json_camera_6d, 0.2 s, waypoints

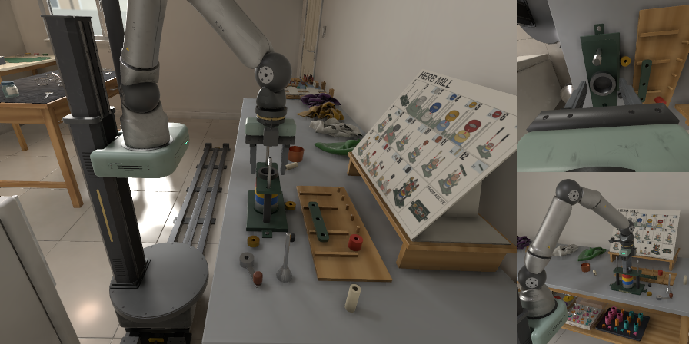R 24 -8 683, -3 88 47, 100 2 2, 60. Base. Camera 1240, 3 -88 -47
{"arm": {"position": [0.024, -0.008, 0.683], "rotation": [-0.004, -0.472, 0.882, 1.000, 0.024, 0.017], "gripper": 0.060}, "base": [0.000, 0.000, 0.000]}

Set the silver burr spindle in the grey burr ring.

{"arm": {"position": [0.026, -0.016, 0.666], "rotation": [0.000, -0.472, 0.882, 1.000, 0.026, 0.013], "gripper": 0.060}, "base": [0.000, 0.000, 0.000]}
